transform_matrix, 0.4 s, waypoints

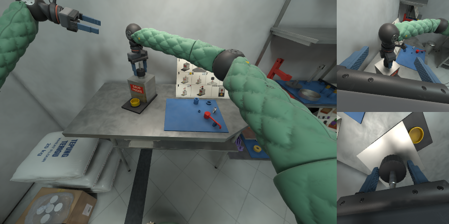R 887 213 206, 0 0 -100, -73 68 0, 66. L 812 361 454, 33 -89 -32, -94 -31 -13, 110. Base. Camera 149 10 541, 74 2 -68, 4 -100 0
right matrix: -0.683 -0.731 -0.005 0.887 -0.731 0.683 -0.002 0.213 0.004 0.002 -1.000 0.206; gripper: 0.066
left matrix: -0.015 -0.943 0.334 0.812 -0.348 -0.308 -0.886 0.361 0.937 -0.129 -0.323 0.454; gripper: 0.110
base: 0.000 0.000 0.000

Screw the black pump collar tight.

right matrix: -0.682 -0.732 -0.005 0.887 -0.732 0.682 -0.003 0.213 0.006 0.002 -1.000 0.206; gripper: 0.054
left matrix: -0.016 -0.942 0.334 0.812 -0.349 -0.308 -0.885 0.361 0.937 -0.130 -0.324 0.454
